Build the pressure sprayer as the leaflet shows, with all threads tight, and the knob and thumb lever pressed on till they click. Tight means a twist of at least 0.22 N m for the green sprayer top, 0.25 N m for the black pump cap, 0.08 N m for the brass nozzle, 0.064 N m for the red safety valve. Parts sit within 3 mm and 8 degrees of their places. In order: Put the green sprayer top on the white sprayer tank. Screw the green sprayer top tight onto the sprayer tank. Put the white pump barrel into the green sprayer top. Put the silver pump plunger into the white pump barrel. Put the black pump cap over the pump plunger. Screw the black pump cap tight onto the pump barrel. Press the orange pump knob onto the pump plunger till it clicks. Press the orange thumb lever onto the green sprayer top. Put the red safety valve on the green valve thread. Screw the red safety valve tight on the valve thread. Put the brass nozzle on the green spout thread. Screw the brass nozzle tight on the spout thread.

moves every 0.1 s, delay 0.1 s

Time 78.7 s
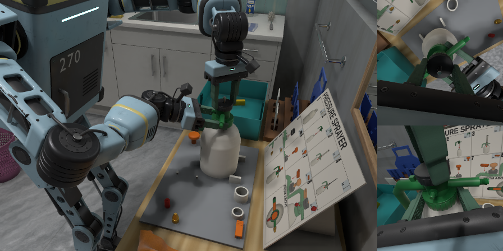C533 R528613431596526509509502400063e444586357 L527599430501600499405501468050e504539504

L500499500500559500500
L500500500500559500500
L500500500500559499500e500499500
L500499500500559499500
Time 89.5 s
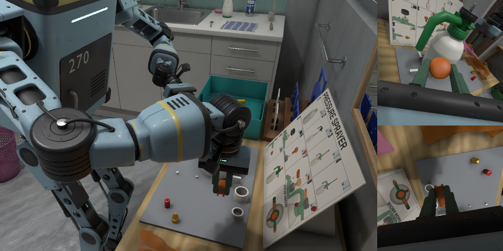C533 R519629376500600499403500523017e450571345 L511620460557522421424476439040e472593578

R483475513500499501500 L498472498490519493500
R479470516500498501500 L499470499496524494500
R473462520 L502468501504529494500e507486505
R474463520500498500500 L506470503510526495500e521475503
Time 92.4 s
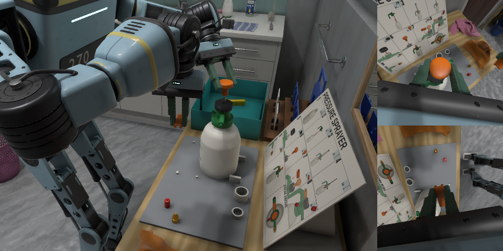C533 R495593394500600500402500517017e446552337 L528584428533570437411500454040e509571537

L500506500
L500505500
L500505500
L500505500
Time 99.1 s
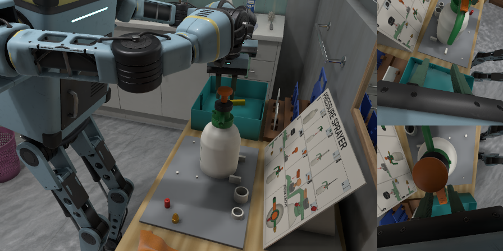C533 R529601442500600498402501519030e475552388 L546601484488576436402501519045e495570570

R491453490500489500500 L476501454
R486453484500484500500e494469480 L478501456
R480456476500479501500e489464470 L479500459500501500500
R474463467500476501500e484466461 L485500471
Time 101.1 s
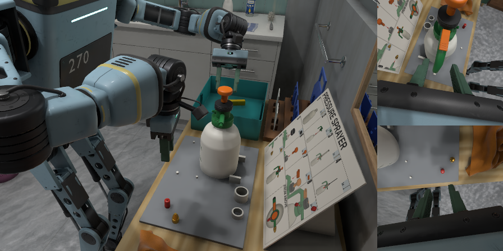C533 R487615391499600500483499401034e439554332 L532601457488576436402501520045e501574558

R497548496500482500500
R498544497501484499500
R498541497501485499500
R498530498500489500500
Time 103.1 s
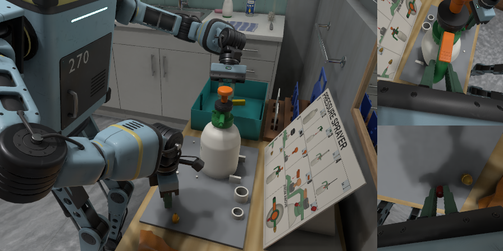C533 R486656389500600500521500402015e438573336 L531611449488576436402500519021e501578552

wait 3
R502483503502498498500 L495500500500492500500
R505467508504495494500 L489500501500483500500
R510464516508490487500 L485500502500480500500
R515470525512486481500 L485500500500481500500
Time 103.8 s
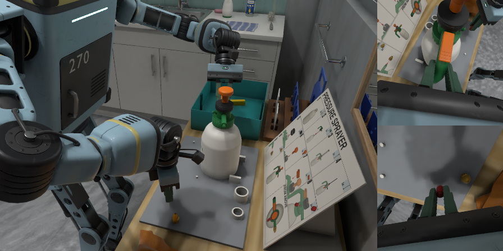C533 R487649391504600504524502403014e437570334 L529611449496576435400501506021e500579556

R522473533515481473500 L487500498500481500500
R527474540516478465500 L487501498500481500500
R527474542515478461500 L487501497500481500500
R525471540514479458500 L487501496500481500500
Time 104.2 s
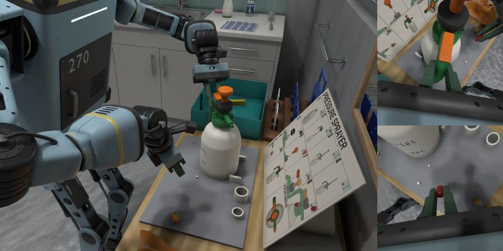C533 R494638402532591525547507412014e430570330 L523611449513576436402501480021e498580559

R524467532512481456500 L487501494500481500500
R522463524510484455500 L488501493500481500500
R519460513508489457500 L489501492500481500500
R516460505506492459500 L490501493500482500500
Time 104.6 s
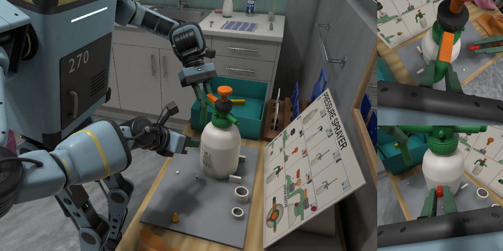C533 R506622419569545557570480431014e421581330 L517611447534576444414501449021e497586553

R516466501505495466500 L493501495500489500500
R516475502504498475500 Le502500495
R512486502502500486500
R505496501
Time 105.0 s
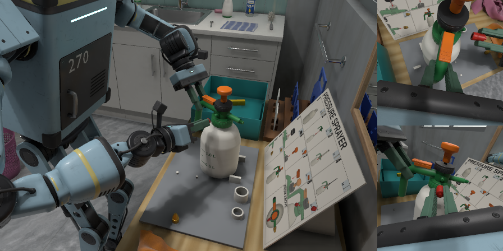C533 R512608421576507565560454434014e412599338 L514611445543576451424501435021e498590547

L500501499500500500500
hold
hold
R501501501
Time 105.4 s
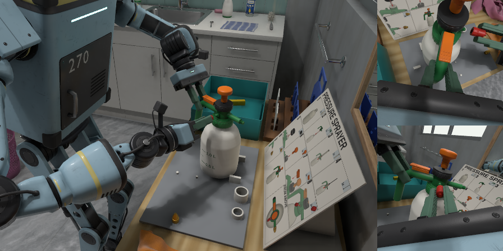C533 R514606421576500565556450434014e411601340 L514611445543576451424500435021e498590547

R502501502499501501500
R503500503
R503500503
R503500503
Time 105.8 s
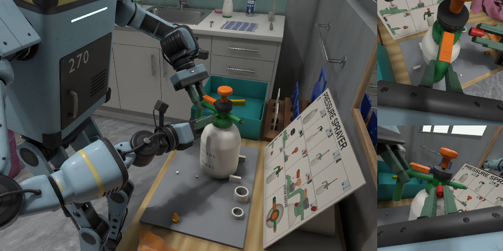C533 R515606422577501564556450434014e412601340 L514611445543576451424500435021e498590547

R504500503
R504500503
R504500503
R504500503
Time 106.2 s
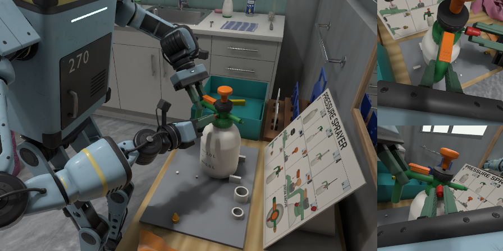C533 R517606423577501564556450434014e414601341 L514611445543576451424500435021e498590547

R504500503
R503500503
R503500503
R500500500 L500500500
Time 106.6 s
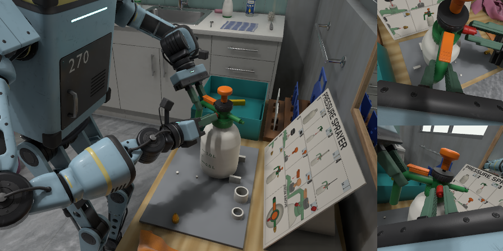C533 R518606425577501564556450434014e416601342 L514611445543576451424500435021e498590547

hold
hold
hold
hold
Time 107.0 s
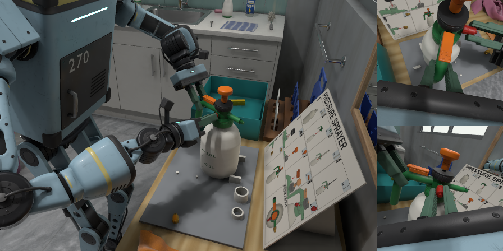C533 R518606425577501564556450434014e416601342 L514611445543576450424500435021e498590547

hold
R500500500518500515500
R500500500536500530500
R500500500542500535500
R500501500542500535500
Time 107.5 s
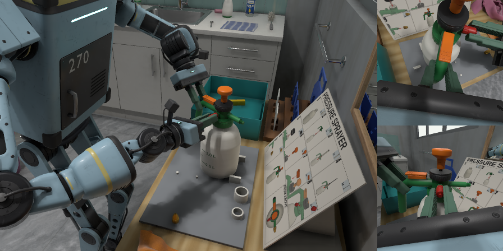C533 R518606425576501565564482425014e416601342 L514611445543576450424500435021e498590547

R500501500542500535500
R500501500542500535500
R500501500542500535500
R500501501542500535500
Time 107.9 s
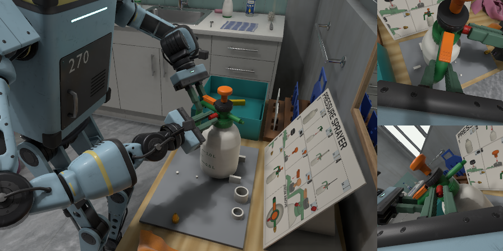C533 R518606424576501565555552435014e416601342 L514611445543576451424500435021e498589547

R500501501542500535500
R500501501542500535500
R500501500542500536500
R500501500542499536500
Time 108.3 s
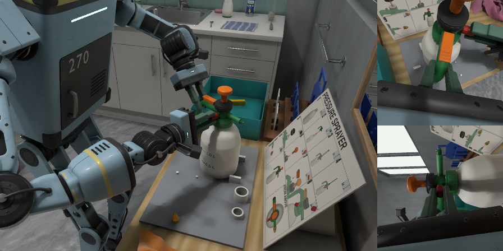C533 R518606425576500565513598486014e416602342 L514611445543576450424500435021e498589547

R500501501542500535500
R500501501542500535500
R500500501542500535500
R500500500542500535500
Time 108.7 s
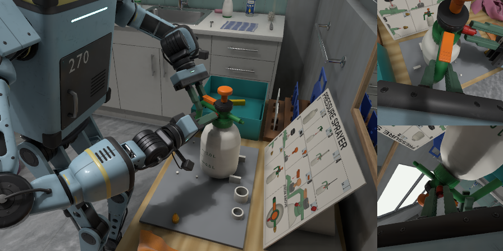C533 R518606425576499565456573553014e415603343 L514611445543576450424500435021e498589547

R500500500542500535500e493513510
R500500501542500535500e489520518
R500500501542500535500e486524524
R500500501543500535500
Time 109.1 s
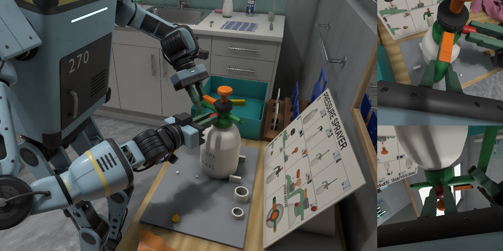C533 R518606425577499564436498576014e412608347 L514611445542576450424500435021e498590547

R500501500543500535500
R500500500542500535500
R500500500542500535500
R500501501542500535500
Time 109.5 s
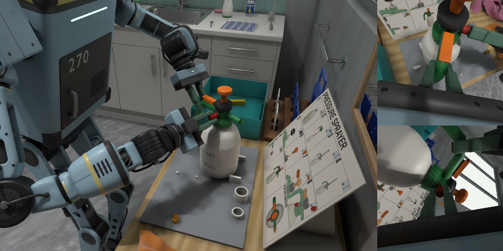C533 R518606425577499564458425550014e407617357 L514611445542576450424500435021e498589547

R500501501543500535500
R500501500543500536500
R500501500542500536500
R500501501542500535500
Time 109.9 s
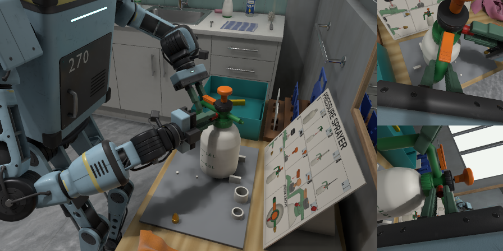C533 R518606425577500564507401491014e405622367 L514611445542576450424500435021e498589547

R500501501543500535500
R500501501543500536500
R500501501542499536500
R500501501540499534500
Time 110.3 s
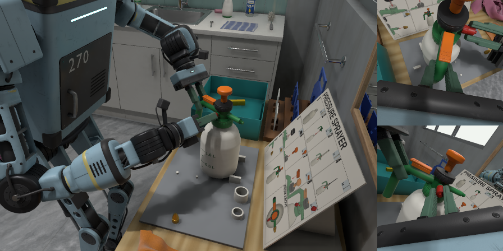C533 R518606425577501564552442437014e404626377 L514611445542576450424500435021e498589547

R500501501530500525500
R500501501518500515514
R500501501508500507513
hold
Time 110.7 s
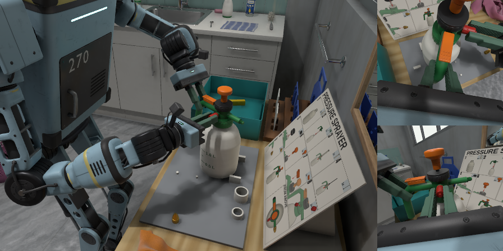C533 R519606424577501564564494423014e404628383 L514611445542576450424500435021e498589547

R500499500500500500500
hold
hold
R501500500482500485500
R501500500464500470500
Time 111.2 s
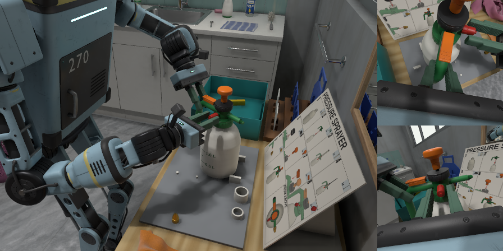C533 R518606425577501564564500423027e404628384 L514611445542576451424500435021e498589547

R500500499457500464500
R500500499458500464500
R500500499458500464500
R500500500457500464500
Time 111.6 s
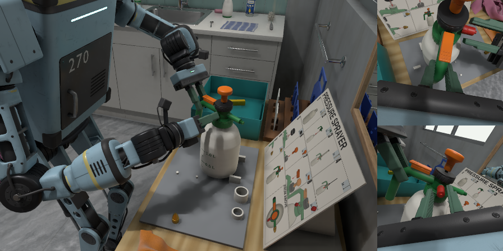C533 R519606425577501564547431444027e404626375 L514611445542576451424500435021e498589547

R500500500457500464500
R500500500457501464500
R500500500457501464500
R499500500457500465500
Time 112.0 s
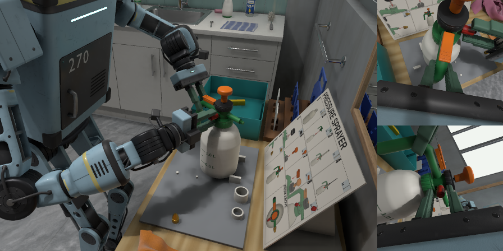C533 R519606425578500563498400502027e405622366 L514611445542576451424500435021e498589547

R500501500457500465500
R500501500457500464500
R500500500457500464500
R500500499458500464500e510482478
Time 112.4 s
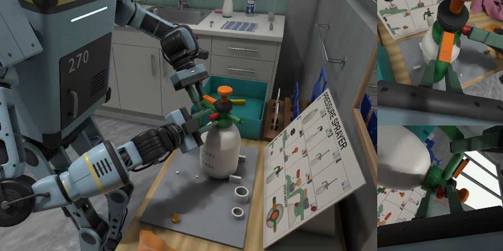C533 R518606425577499563455428553027e408616356 L514611445542576451424500435021e498589547

R500500500457500464500e511481478
R500500500456500464500
R500499500457500464500
R500500499457500464500
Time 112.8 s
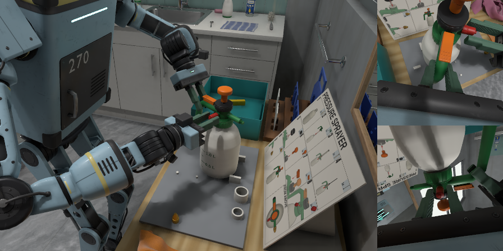C533 R518606425576498564436504576027e413607346 L514611445543576451424500435021e498590547

R500501500457500465500
R500501500458500465500
R500500500458500465500
R500500500458501465500
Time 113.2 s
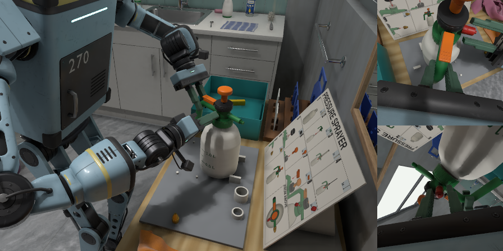C533 R518606425575499566465584542027e416602342 L514611445543576451424500435021e498590547

R500500500458501465500
R500500500458500465500
R501499499457500465500
R500500500457500464500
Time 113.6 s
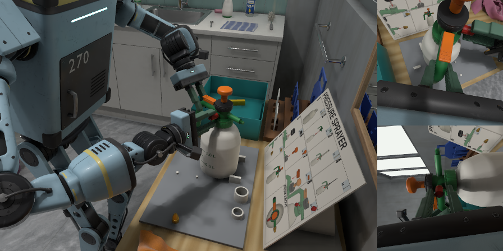C533 R518606425576500566516597481027e416602342 L514611445543576451424500435021e498590547

R500501500458500464500
R501501499458500465500
R501500498458501465500
R501500498461501467500
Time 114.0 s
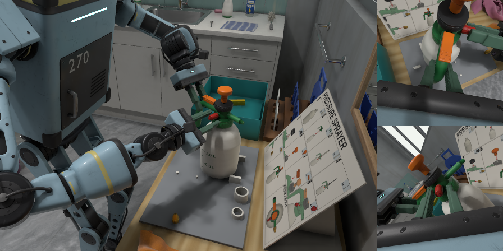C533 R519607425576501565554554436027e416601342 L514611445543576451424500435021e498590547

R501500500476500480500
R500500500491500494500
hold
R500500500501500500500
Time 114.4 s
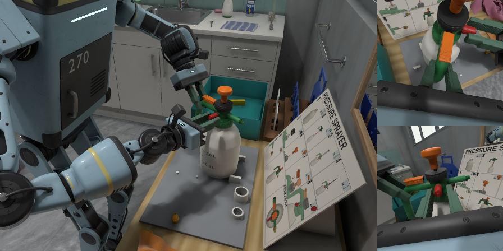C533 R519607424577502564564497423027e416601342 L514611445543576451424500435021e498590547

hold
hold
R499499501
R498498502501499499473
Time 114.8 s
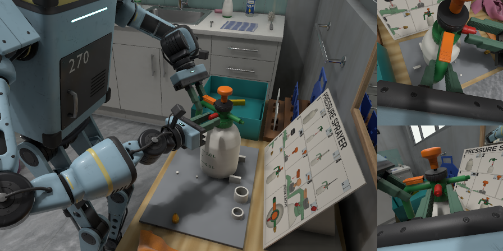C533 R519607424577501564564498423027e416601342 L514611445543576451424500435021e498590547

hold
hold
hold
R500500500503500502500
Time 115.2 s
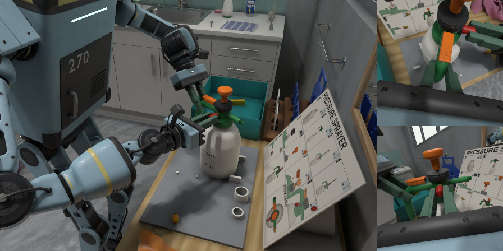C533 R518606425576500565565498424015e416602342 L514611445543576451424500435021e498590547

R500500500518500515500
R501500500535500529500
R501500500542500535500
R500500500543500536500
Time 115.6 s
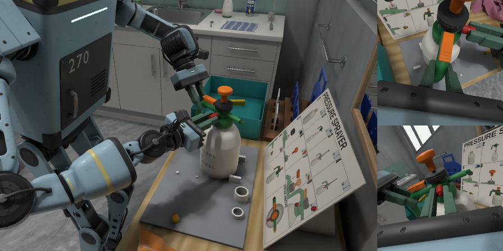C533 R518606425576500565561532428014e416602342 L514611445543576451424500435021e498590547

R500500500543500536500
R500500500543500536500
R501500500543500536500
R501500500543500536500
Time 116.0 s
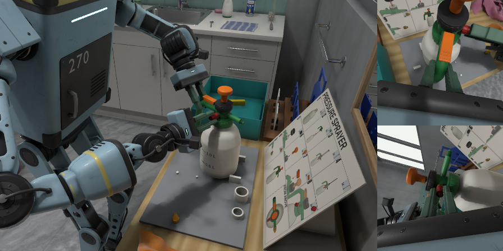C533 R518606425576500565524593471014e415603343 L514611445543576451424500435021e498590547

R501500500543500536500
R501500500544501536500
R501500500543501536500
R500500500543500536500e496508506
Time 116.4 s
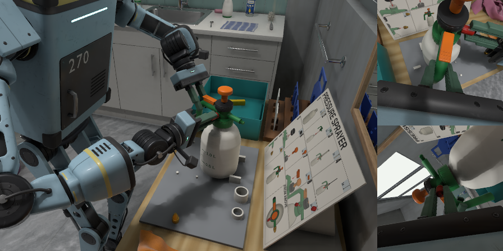C533 R519606425576500565470589535014e415604344 L514611445543576451424500435021e498590547

R501500500543500536500
R501500500543500536500
R500500500543500536500
R500500500543501536500
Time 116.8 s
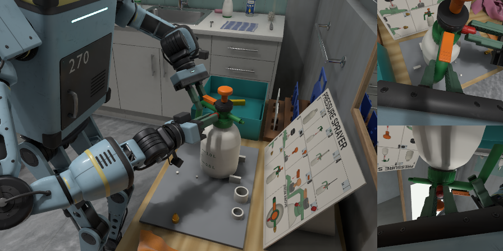C533 R519606425576501565437524574014e413607346 L514611445543576451424500435021e498590547

R500500500543501536500
R501500500544500536500
R501500500544500536500
R501500500543501536500
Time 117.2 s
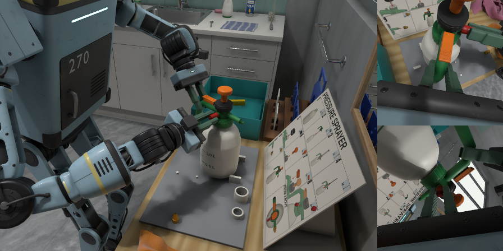C533 R519606425576501565443452567014e409616356 L514611445543576450424500435021e498590547

R500500500543501536500
R500499500544500536500
R501499500544500536500
R501499500544500537500
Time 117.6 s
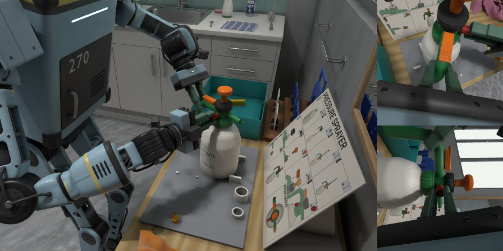C533 R519606425576500565486402516014e406621364 L514611445543576450424500435021e498590547

R500499500543500536500
R500499500543500536500e496509523
R500499501544500537500
R501499501544501537500
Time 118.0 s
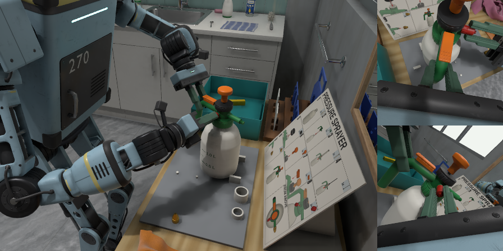C533 R519606424576500565545427448014e405625372 L514611445543576451424500435021e498590547

R500499501544500536500
R500499500544500536500
R501499500544500536500
R501499501541500534500
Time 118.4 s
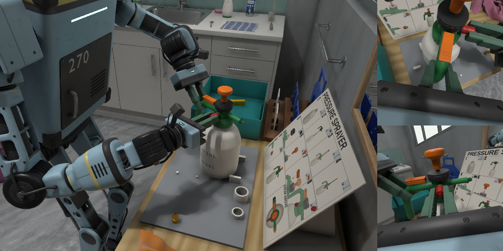C533 R519606425576500565565504424014e404628381 L514611445543576450424500435021e498590547

R500499501531500525500
R500499500518500515514
R500499500509500507513
hold
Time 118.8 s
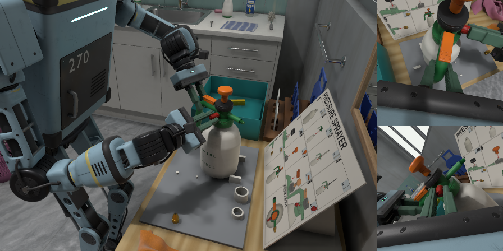C533 R519606425576500565552560439018e404629387 L514611445543576451424500435021e498590547

hold
hold
hold
R500500500481500484500
R500500500463501469500
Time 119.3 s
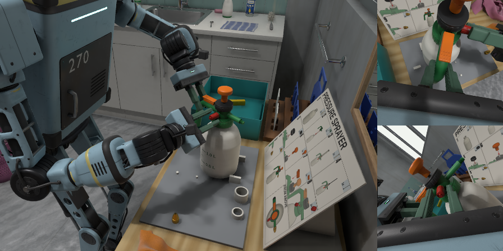C533 R519606425576499565551562441027e404629388 L514611445543576451424500435021e498589547

R500500500456501463500
R500500500455500463500
R500500500455500463500
R500500500456500462500
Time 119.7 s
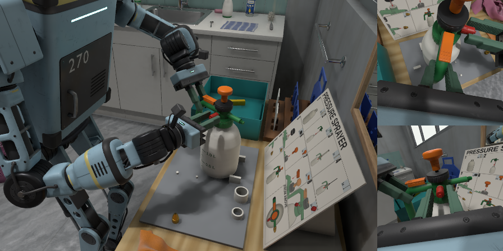C533 R519606425576500564564488424027e404627380 L514611445543576451424500435021e498589547

R499501500456500463500
R500500500456500463500
R500499500455500462500
R500500499456500463500
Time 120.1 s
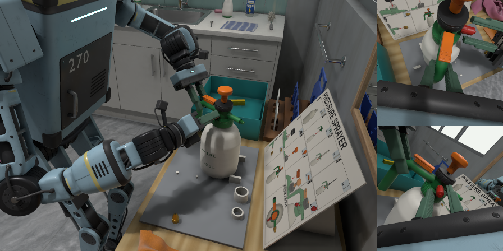C533 R519606425576500565535416458027e405624371 L514611445543576451424500435021e498589547

R500500499456500463500
R500501500456500463500
R500500500455500463500
R500500500455500463500e506487479
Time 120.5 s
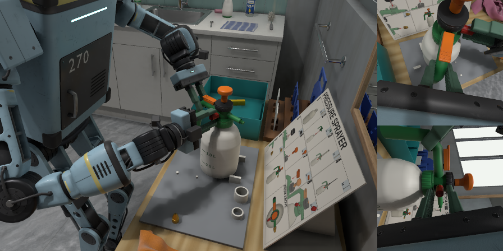C533 R519606425576500565488402513027e407620363 L514611445543576451424500435021e498589547

R500500500456500463500
R500500500456500463500
R500500500456500463500
R500500500456500463500
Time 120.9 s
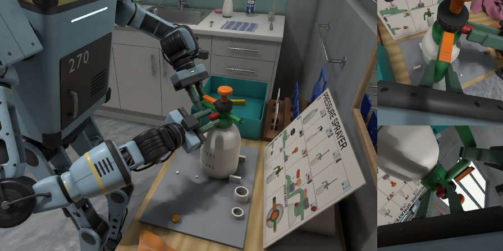C533 R519606425576500565444451566027e409615355 L514611445543576451424500435021e498590547

R500500499456500463500
R500500500456500463500
R500500500455500463500
R499500500456500463500
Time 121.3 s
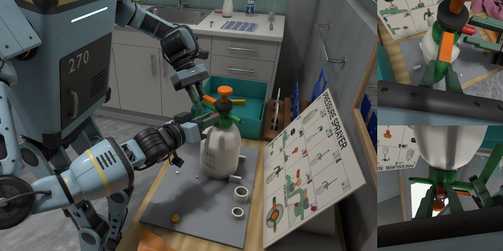C533 R519606425576500565439535572027e414606346 L514611445543576451424500435021e498589547

R499500500456500463500
R500500500456500463500
R500500500456500463500
R500500500460500466500
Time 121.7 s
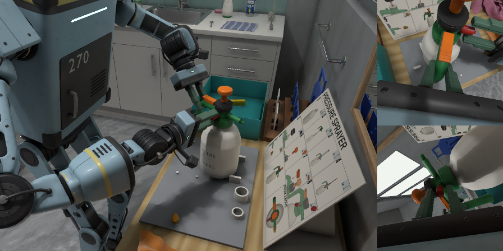C533 R519606425576500565486597517027e415604344 L514611445543576451424500435021e498590547

R500500500475500479500
R500500500491500492500
hold
hold
